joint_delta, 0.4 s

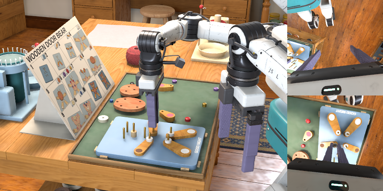R joints 86 49 -79 104 -87 99 -99, 445 -225 871, -5 2 -100, 44 90 0, 19. L joints 115 46 -83 115 117 -105 73, 357 178 1020, 0 0 -100, 0 100 0, 128. Torso joints 270. Camera 750 1000 1601, -19 -87 -45, -98 21 1

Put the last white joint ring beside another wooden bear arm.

R489501496502490490499481
